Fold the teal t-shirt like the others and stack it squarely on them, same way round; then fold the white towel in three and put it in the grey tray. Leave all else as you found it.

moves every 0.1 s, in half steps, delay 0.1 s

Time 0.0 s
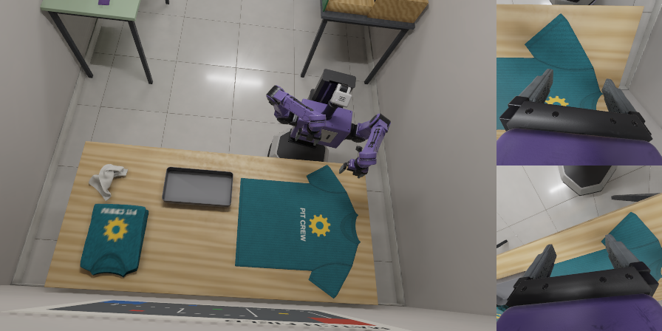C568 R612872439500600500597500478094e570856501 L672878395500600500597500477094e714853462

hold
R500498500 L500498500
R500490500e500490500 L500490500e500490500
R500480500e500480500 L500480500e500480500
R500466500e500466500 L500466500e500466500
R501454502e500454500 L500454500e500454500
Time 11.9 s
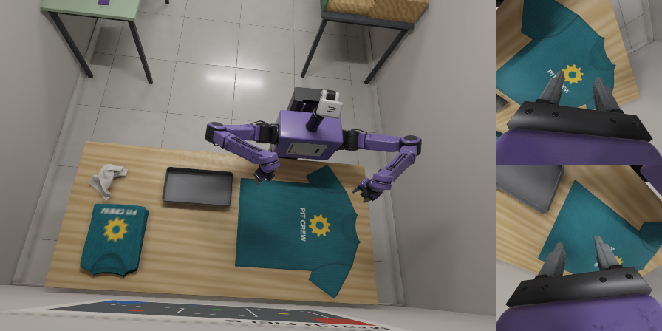C568 R546849373500600500575500566056e488829422 L668850356500600499568500426056e727819411

R460594502500456500500 L534590522502546499500
R461596501498456501500 L533590521500546500500
R465598503500456503500 L530592520500544500500
R468598504498458501500 L530594520500544500500
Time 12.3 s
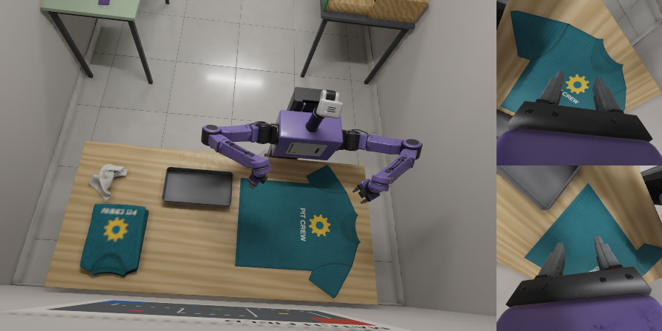C568 R539863373501600500557500582056e482841425 L674864359500600500548500412056e735831413

R471598504500458500500 L529594519500544500500
R474600504500458500500 L527596517500542500500
R476604505500462500500 L525600517500538500500
R479606505500466500500 L523604518502534499500
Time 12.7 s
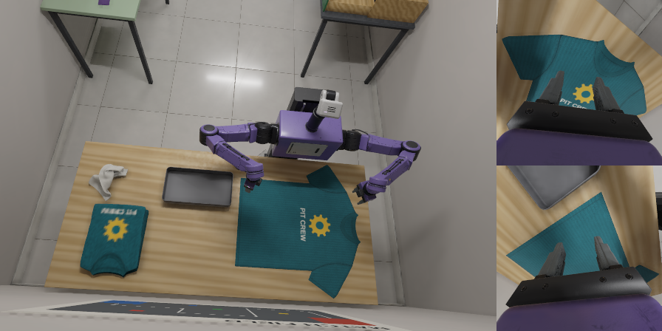C568 R534879373500600500537500593056e479850431 L678879362500600500526500403056e740842416

R482610506500468500500 L522610516500532500500
R482612506500470500500 L519612516500530500500
R485610506498472501500 L517610513500528500500
R486600505498476501500 L514600512500524500500
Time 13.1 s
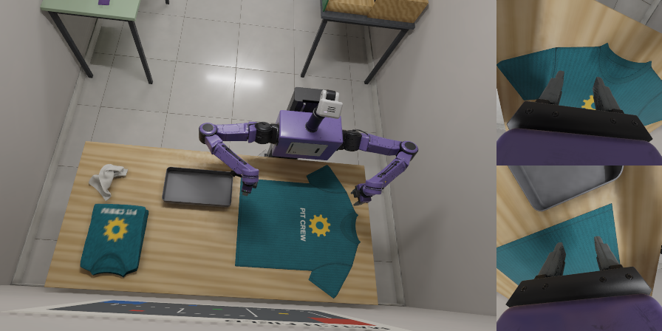C568 R531896374500600500520499598056e478857437 L682895364500600500508500400056e743852420

R491582504498480501500 L511582509500520500500
R495562504500486500500 L508562507500514500500
R498538504500490500500 L505538504
hold
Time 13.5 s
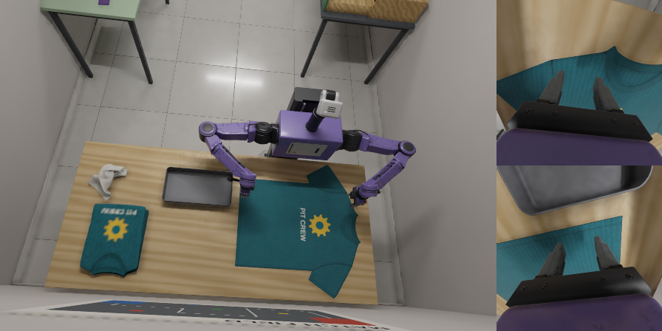C568 R529910375500600500508500600056e477860440 L684909366500600500496500400056e745857424

hold
hold
hold
R499504498 L500506500
R499512498 L500512500
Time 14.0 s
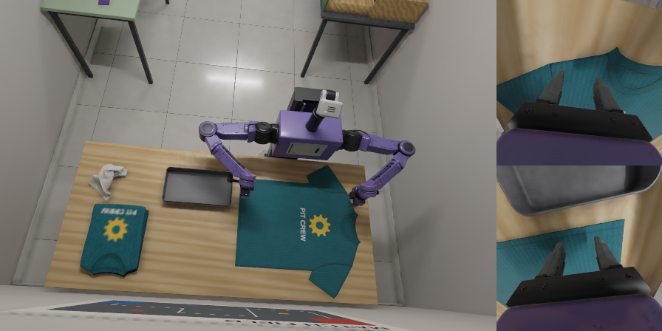C568 R529912375500600500505500600056e477861441 L684912366500600500495500400056e745858424

R500522500 L500522500
R500530500 L500530500
R501538502 L500538500
R500544500 L500544500
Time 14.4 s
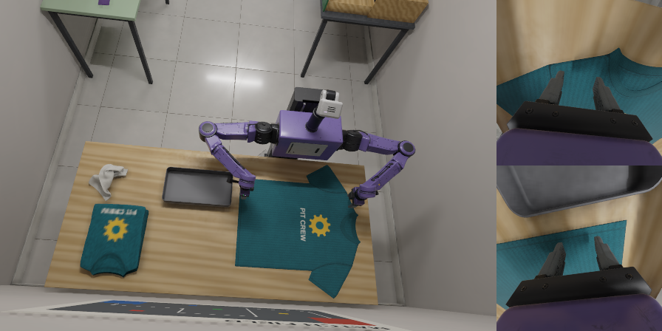C568 R529915375500600500506500600056e477861441 L684915366500600500495500400056e745858424

R500544500 L500546500
R500542500 L500542500
R500534500 L500534500
R500526500 L500526500
